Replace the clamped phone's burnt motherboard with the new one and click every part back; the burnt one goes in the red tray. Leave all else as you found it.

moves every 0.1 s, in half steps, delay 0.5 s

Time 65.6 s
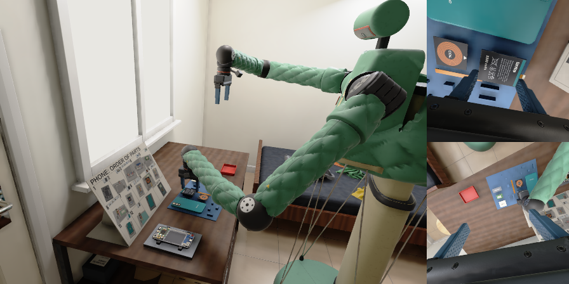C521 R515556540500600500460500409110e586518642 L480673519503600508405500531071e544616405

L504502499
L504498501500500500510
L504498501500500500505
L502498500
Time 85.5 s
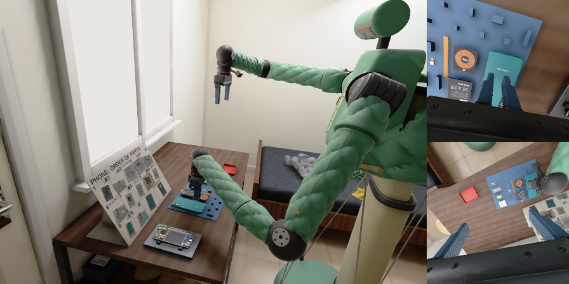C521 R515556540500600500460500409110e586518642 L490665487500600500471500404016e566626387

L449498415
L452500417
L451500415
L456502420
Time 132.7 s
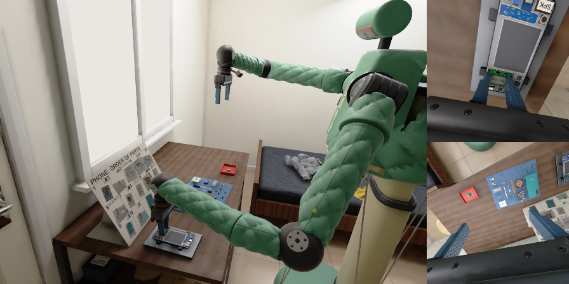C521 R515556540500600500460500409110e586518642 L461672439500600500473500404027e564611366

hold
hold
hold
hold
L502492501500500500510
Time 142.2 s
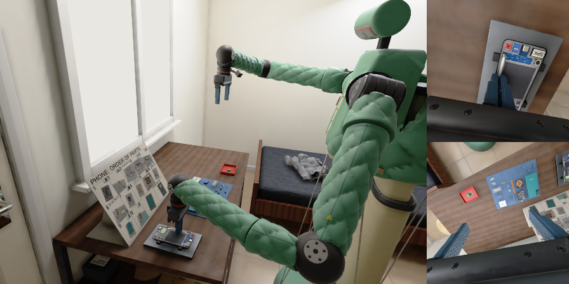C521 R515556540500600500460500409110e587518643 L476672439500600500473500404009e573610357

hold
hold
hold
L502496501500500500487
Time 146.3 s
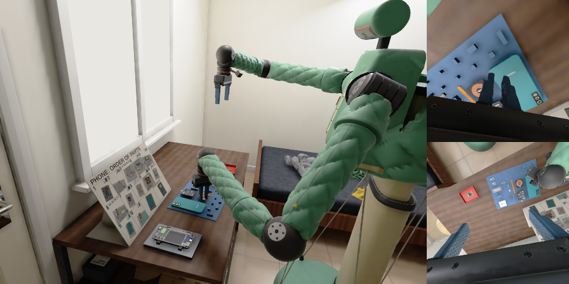C521 R515556540500600500460500409110e586518642 L500665491500600499408500461015e560616378

L537506571500536500500
L535510570500536500500
L531518562500536500500
L523526544500532500500
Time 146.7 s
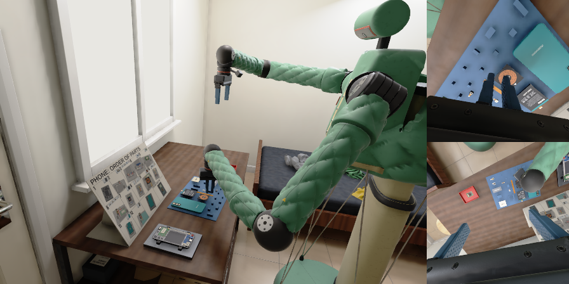C521 R515556540500600500460500409110e586518642 L507666506500600499401500489015e555619389

L513532520500522500500
L505524505500512500500
L502512501
hold
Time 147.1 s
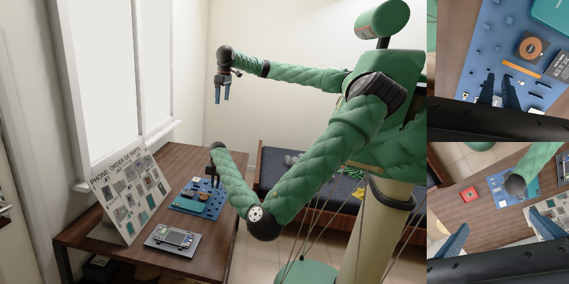C521 R515556540500600500460500409110e586518642 L514669522500600500401500517015e551621400

hold
hold
L502502500
L502506500500502500500
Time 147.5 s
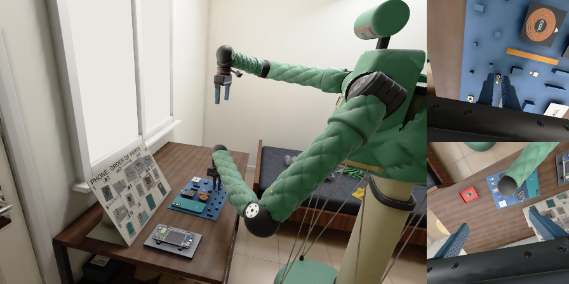C521 R515556540500600500460500409110e586518642 L516675526500600499405500531015e550622405

L502506500
L502504500
L502504501
L502502501
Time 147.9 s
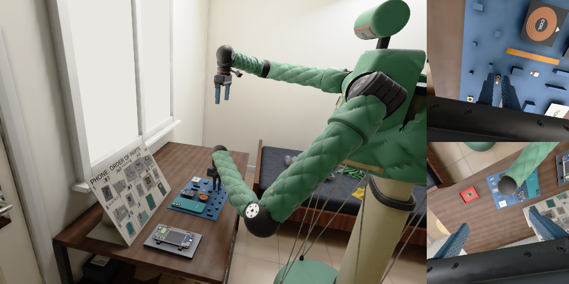C521 R515556540500600500460500409110e586518642 L516675526500600499405500531015e550622405

hold
hold
L502496501500500500485
hold
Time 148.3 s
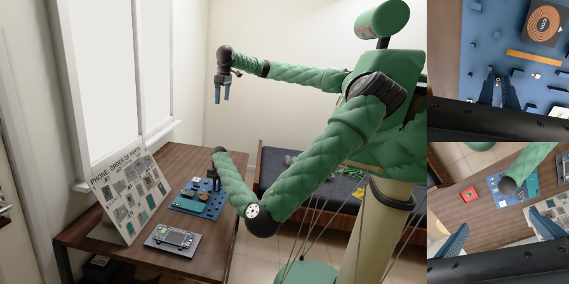C521 R515556540500600500460500409110e586518642 L516677526500600499405500532015e551622405

hold
L502498500
hold
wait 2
L502484501
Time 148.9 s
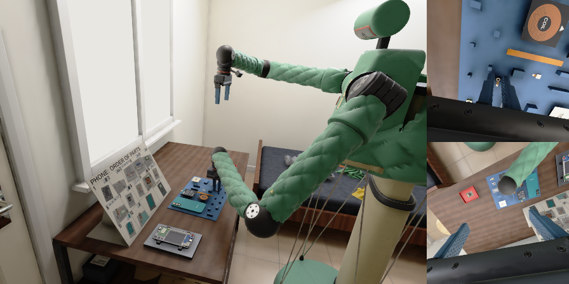C521 R515556540500600500460500409110e586518642 L516678526500600500405500532012e551622405

L502468500
L495458487
L485454471500498500500
L471462445
L457474422
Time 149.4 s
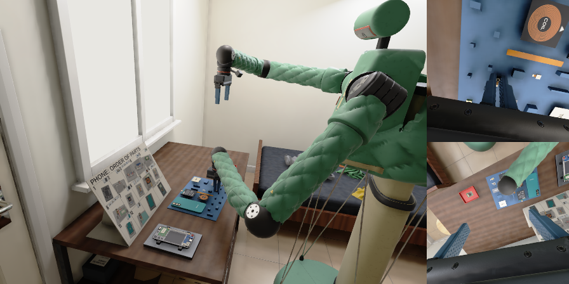C521 R515556540500600500460500409110e586518642 L516677526500600499405501532008e551622405

L450482409
L450486411500498500500
L450490409
L448492410
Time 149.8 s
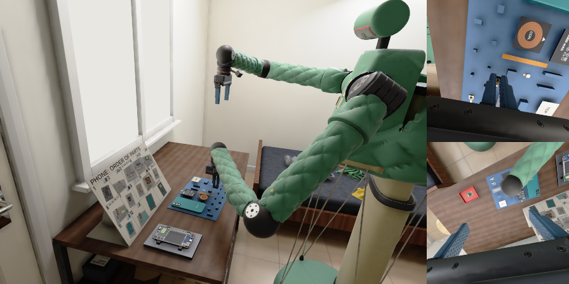C521 R515556540500600500460500409110e586518642 L513669522500600500405500531008e549619402

L447492408
L450494411500498502500
L449494407
L450494409
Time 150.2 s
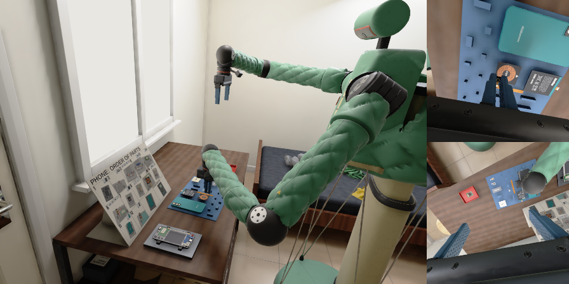C521 R515556540500600500460500409110e586518642 L502666502500600500405500530008e549611386

L450496409
L452498411
L447498408498498500500
L448498410
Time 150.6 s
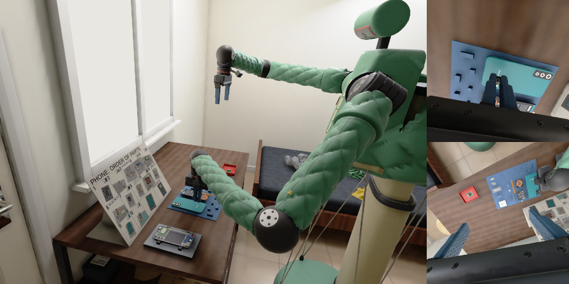C521 R515556540500600500460500409110e586518643 L491665481500600500404500530008e551602372

L450500409500498500500
L450500411
L454502416
L460506425
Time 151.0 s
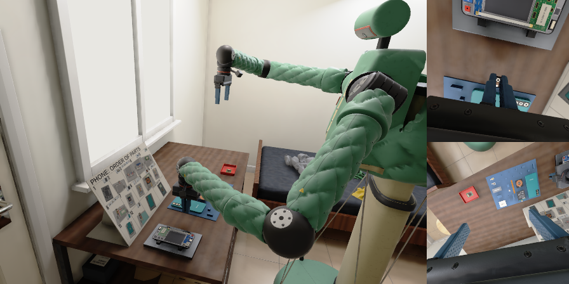C521 R515556540500600500460500409110e586518643 L479665461500600500404500529008e554594360

L470510443499498502500
L481512463
L492508483
L499504494
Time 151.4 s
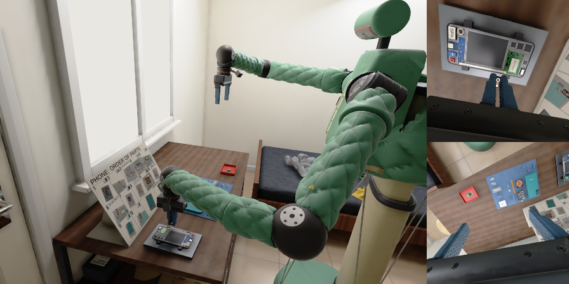C521 R515556540500600500460500409110e587518643 L467666441501600500404500528008e556587353

L502502500
hold
hold
hold
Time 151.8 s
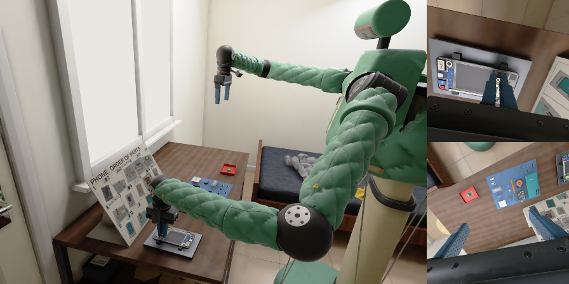C521 R515556540500600500460500409110e587518643 L461669429500600500404500527008e557584350

L502500501
L502504500
L502504500
L502502501
hold
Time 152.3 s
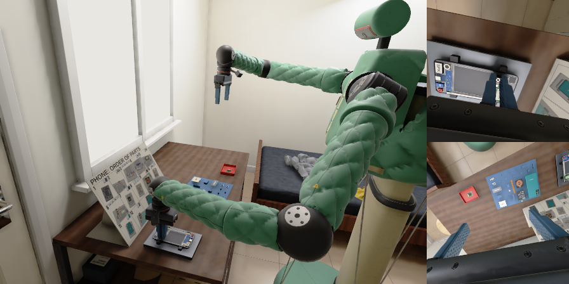C521 R515556540500600500460500409110e587518643 L461670429500600500404500527008e557584350

L502496500500500500510
L502496500500500500507
hold
hold
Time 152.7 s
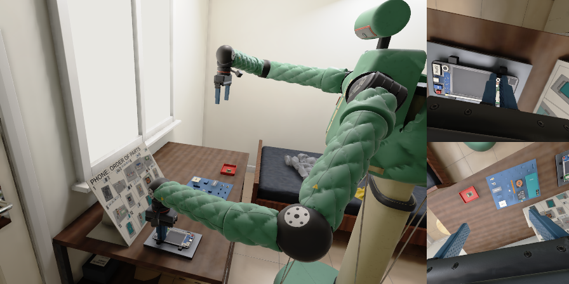C521 R515556540500600500460500409110e587518643 L461671429500600500404500527008e557585351

L502494501
L502488501
L502484501
L502486501
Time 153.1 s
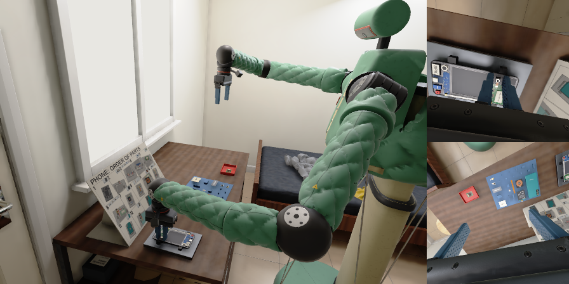C521 R515556540500600500460500409110e587518643 L461672429500600500404500527015e557585351

hold
L502496500
hold
L502496500500500500485
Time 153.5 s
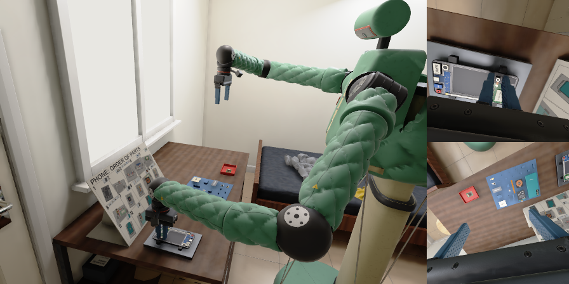C521 R515556540500600500460500409110e587518643 L461670429500600500404500527015e557585351

hold
hold
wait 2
L504500501
L504504501
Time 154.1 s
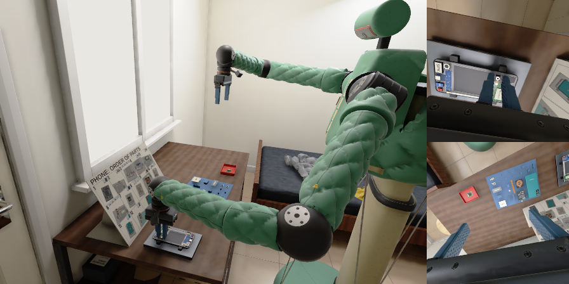C521 R515556540500600500460500409110e587518643 L461670429500600500404500527015e557584351

L502506501
L502506500
L502512500
L502516500
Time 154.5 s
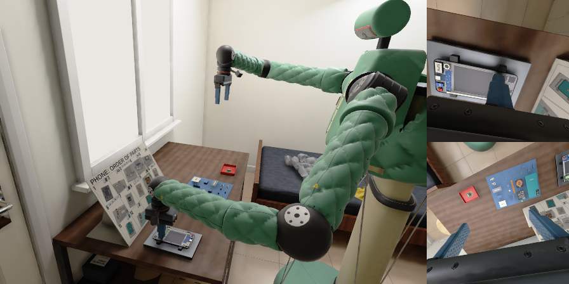C521 R515556540500600500460500409110e587518643 L461670429500600500404500527000e557584350

L502520500
L502522501
hold
hold
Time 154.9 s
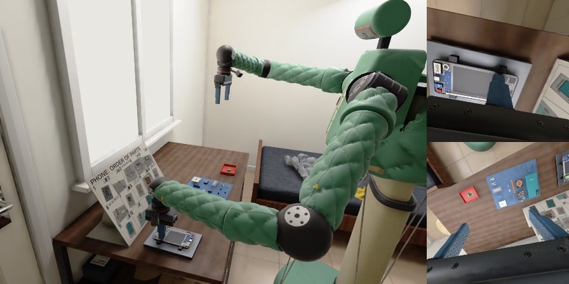C521 R515556540500600500460500409110e587518643 L461671429500600500404500527000e557585351

L502508501
L502494501
L504480501
L508468506500498502500
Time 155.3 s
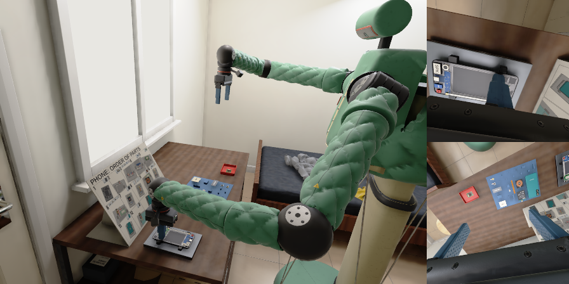C521 R515556540500600500460500409110e586518642 L461671429500600500404500527000e557585351

L523470527500492502500
L539478550500484500517
L550486570500476500500
L554490580500470500500
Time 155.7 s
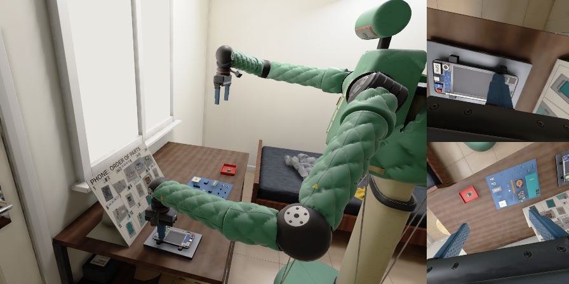C521 R514557540500600500460500409110e586518642 L461670429501600500404501527000e556585351

L555494584500468500500
L557496583500468500500
L559496583500468500500
L559496583500468500500
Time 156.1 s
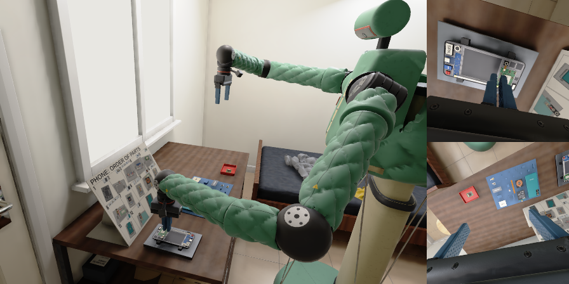C521 R515556540500600500459500409110e587518643 L466666437500600500402500519016e557585351

L559496585500466500500
L559496585500468500500
L557498583500468500500
L557500585500468500500
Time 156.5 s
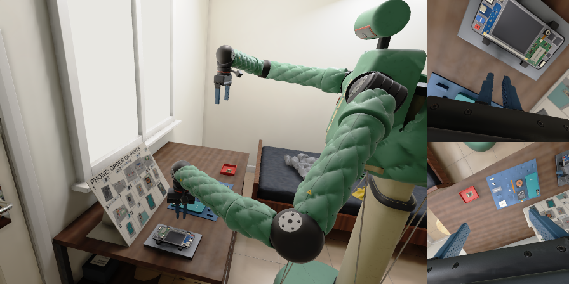C521 R514556540500600500460500409110e587518643 L478665455500600500400500494017e557592356

L557498585500468500500
L557498583500468500500
L557498583500468500500
L559500583500468500500
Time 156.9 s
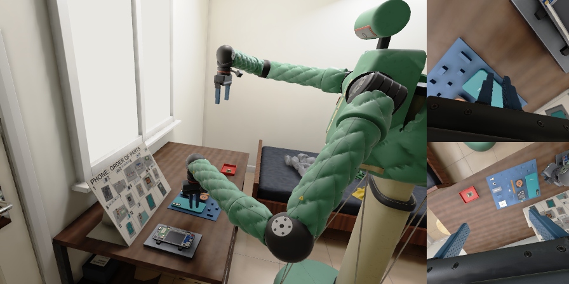C521 R515556540500600500460500409110e587518643 L490665474500600500405500469017e557602365

L559502585500468500500
L559502585500468500500
L560504587500468500500
L559504585500468500500
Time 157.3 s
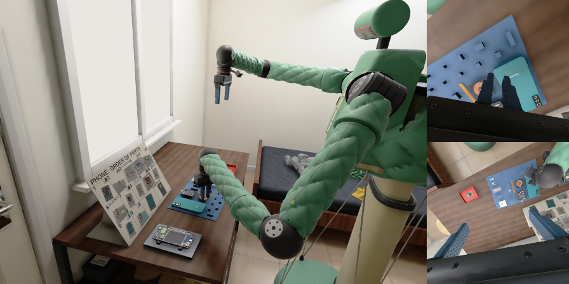C521 R515556540500600500460500409110e586518643 L502665493500600499415500447017e557613378

L557506583500468500500
L557508583500468502500
L553510576500468502500
L547514567502470500500
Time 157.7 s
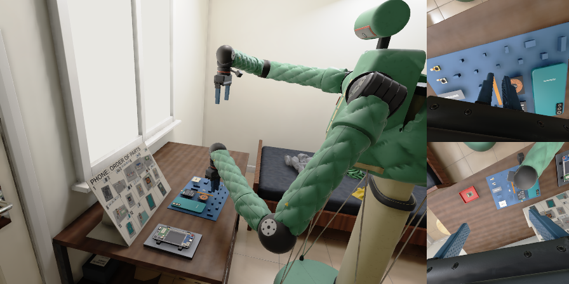C521 R515556540500600500460500409110e586518642 L514666511500600499431500427017e560625393

L533526544500474500500
L517532521500480500500
L506524507500488500500
L502512500
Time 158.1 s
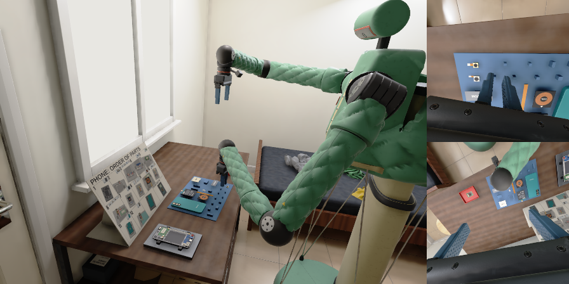C521 R515556540500600500460500409110e586518642 L526668530500600499451499413017e566636411

L502504500
hold
hold
L500500500
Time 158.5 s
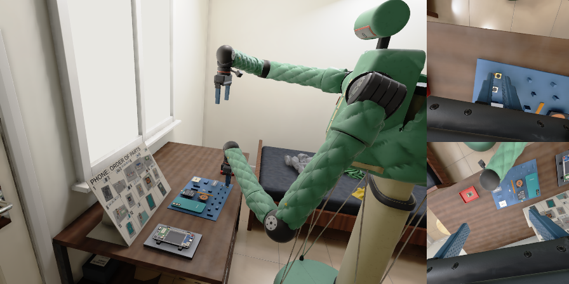C521 R515556540500600500460500409110e586518642 L532674538500600500468500405017e573642421

L500504500
L500506500500502502500
L502506500
L502504500500500500500
hold
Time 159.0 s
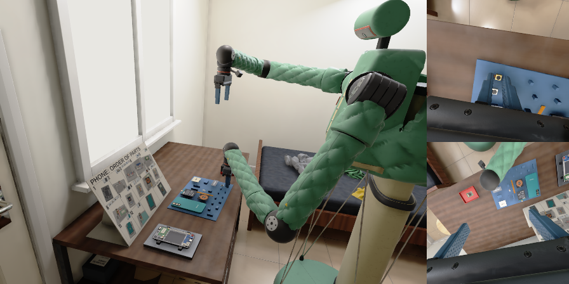C521 R515556540500600500460500409110e586518642 L532675538500600499469500405017e574643422

L502498500
hold
hold
L502498500500500500483
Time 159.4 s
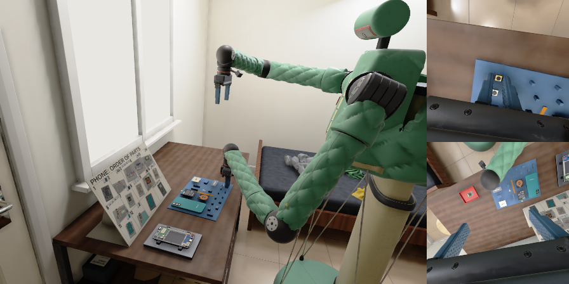C521 R515556540500600500460500409110e586518642 L531677538499600500468500405017e574643421

hold
hold
hold
hold
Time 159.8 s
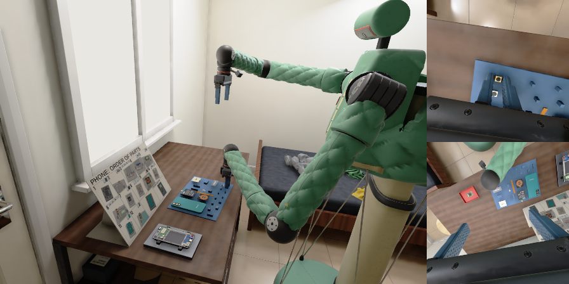C521 R515556540500600500460500409110e586518642 L531677538500600500468500405017e574643421

hold
L502484500
L501470498
L493460487
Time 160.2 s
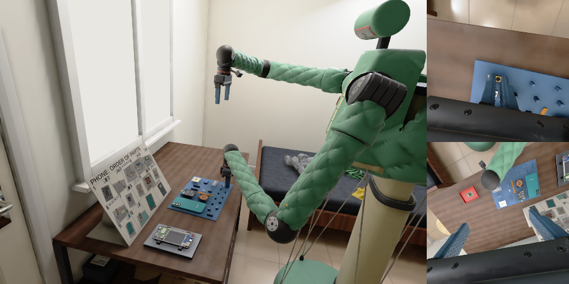C521 R515556540500600500460500409110e586518642 L531677538500600500468500405010e574643421

L481456472
L465464447e475478463
L452476427500498500500e475474444
L443484417
L443488417
